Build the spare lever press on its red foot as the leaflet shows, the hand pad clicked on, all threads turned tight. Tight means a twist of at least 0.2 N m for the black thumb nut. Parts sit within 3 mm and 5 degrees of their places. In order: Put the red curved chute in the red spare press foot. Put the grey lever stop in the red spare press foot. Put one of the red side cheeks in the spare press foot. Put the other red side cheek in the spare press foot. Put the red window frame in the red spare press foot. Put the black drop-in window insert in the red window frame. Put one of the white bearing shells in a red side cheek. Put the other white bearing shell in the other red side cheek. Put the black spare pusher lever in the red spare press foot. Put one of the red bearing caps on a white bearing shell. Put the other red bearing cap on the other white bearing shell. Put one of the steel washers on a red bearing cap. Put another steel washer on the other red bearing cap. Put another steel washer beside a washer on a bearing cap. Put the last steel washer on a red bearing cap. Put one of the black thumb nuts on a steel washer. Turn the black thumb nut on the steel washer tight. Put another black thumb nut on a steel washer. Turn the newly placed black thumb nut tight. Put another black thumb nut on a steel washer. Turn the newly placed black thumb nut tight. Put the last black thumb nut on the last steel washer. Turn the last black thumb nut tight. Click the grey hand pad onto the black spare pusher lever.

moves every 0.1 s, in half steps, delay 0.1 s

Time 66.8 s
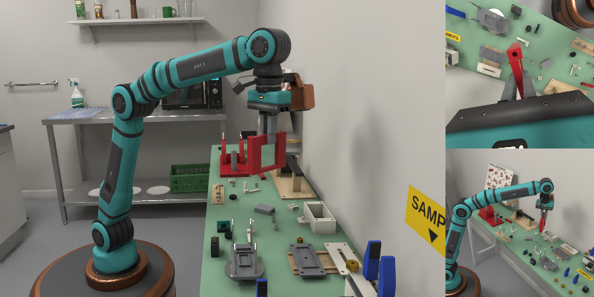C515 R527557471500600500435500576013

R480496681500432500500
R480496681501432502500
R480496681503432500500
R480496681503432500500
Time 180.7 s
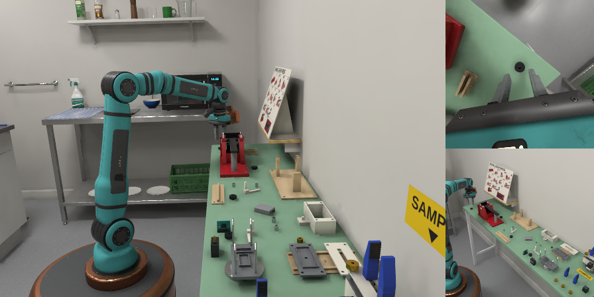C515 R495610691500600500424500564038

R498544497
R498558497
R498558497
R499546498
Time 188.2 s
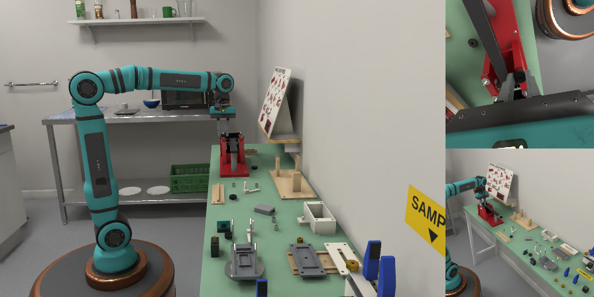C515 R499590629499600500402499522023

R497500500500646500500
R497500500500646500500
R497500500500644500500
R497500500500644500500
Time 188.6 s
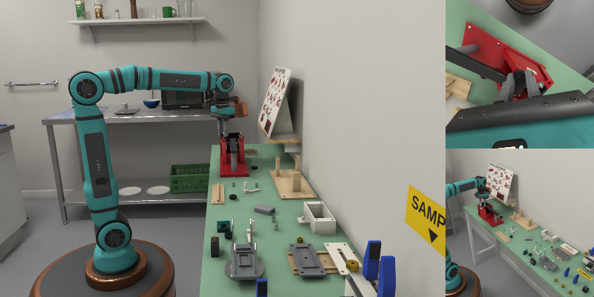C515 R499590629500600500438500579023

R499500498500646500500
R499500498500646500500
R499500498500646500500
R499500498500646500500
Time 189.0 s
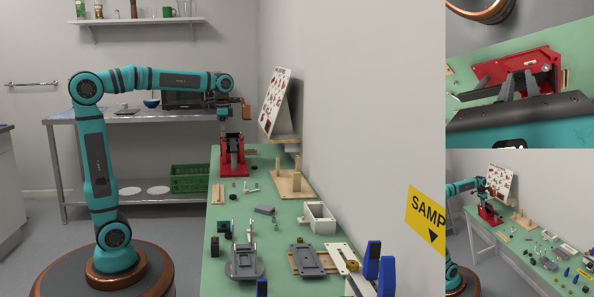C515 R499590630500600500521500598023

R499500498500646500500
R499500498500646500500
R499500498500646500500
R499500498500646500500
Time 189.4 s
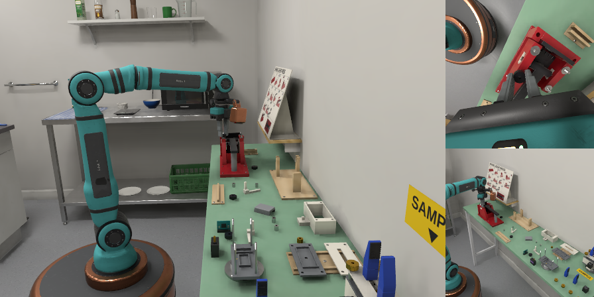C515 R499590630500600500584500554023

R499500498500646500500
R499498498500646500500
R499498498500646500500
R500498497500644500500
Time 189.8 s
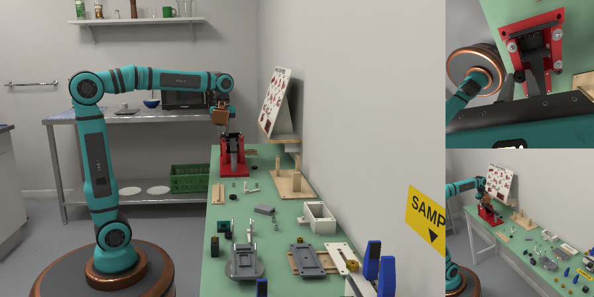C515 R499590630500600500599500488023

R500498497502636499500
R499498498502600499500
hold
R499498498500526500500
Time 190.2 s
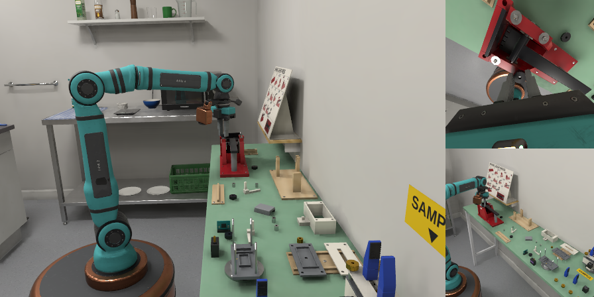C515 R499590630500600500566500425023

hold
hold
hold
hold
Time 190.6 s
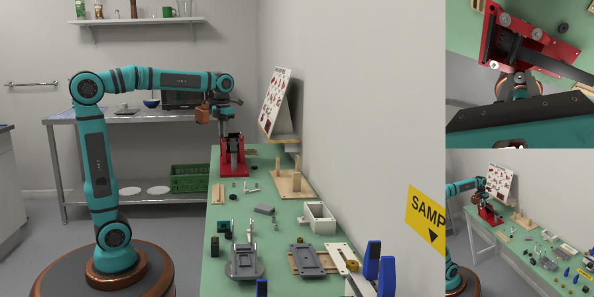C515 R499590630500600500557500418023

R499498498500456500510
R499498498500412500509
R496498498500376500500
R496498498500362500500
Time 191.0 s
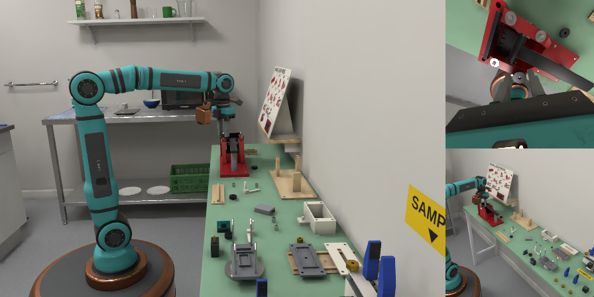C515 R499590630500600500570500429033

R496498498500358500500
R497498500500356500500
R497498500500356500500
R497496500502354499500
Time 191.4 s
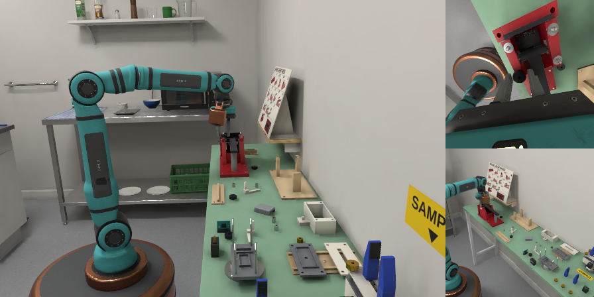C515 R499591629499600500600501496032

R496496498502356499500
R498496497502356499500
R498498497499356498500
R499498498499356498500
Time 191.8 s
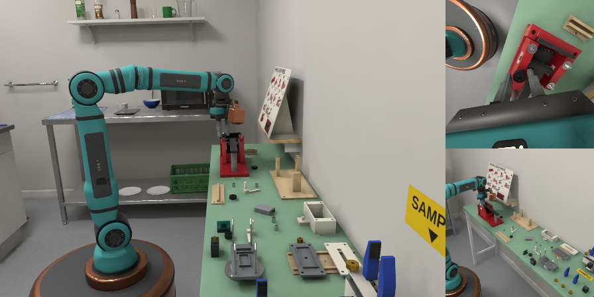C515 R499590630499600500573500568032

R497498500500356500500
R497498500500356500500
R499498498500356500500
R499498498502356499500
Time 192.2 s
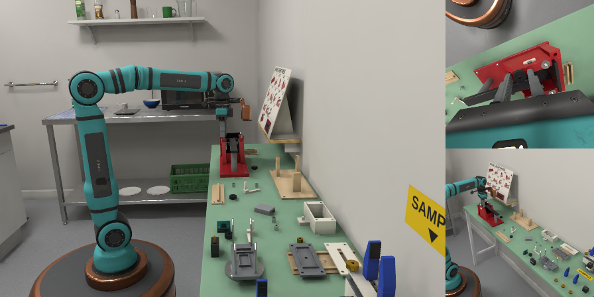C515 R499590630500600500494500600032

R499496498500356500500
R496496498500356500500
R497496500500356500500
R497498500500354500500
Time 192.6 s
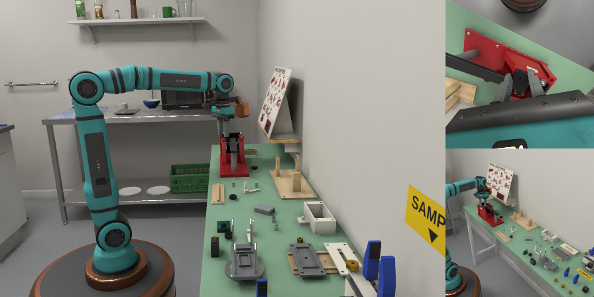C515 R499590629500600499432500573032

R499498498501354502500
R499498498501356502500
R499498498500356500500
R499498498500356500500
